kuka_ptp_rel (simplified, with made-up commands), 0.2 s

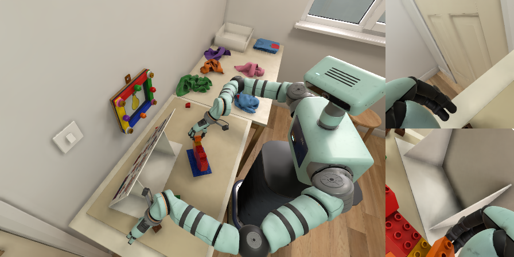R joints 79 43 -53 109 80 -98 84, 546 -38 140, 0 0 -100, 93 38 0, 26, tips 13 20 104, 17 59 105, 3 59 105. L joints 78 55 -67 62 67 -78 130, 727 380 62, 31 -14 -94, -41 -91 0, 41, tips 13 -12 104, 18 -66 105, 3 -66 105. Torso joints 166. Base. Camera 539 528 868, 4 -65 -76, -99 -14 6

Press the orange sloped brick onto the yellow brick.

R: PTP_REL {A1 -0.48, A2 -0.23, A3 -0.47, A4 -0.01, A5 -1.34, A6 0.30, A7 -0.82}
R: GRIP(11.4)
L: GRIP(41.4)
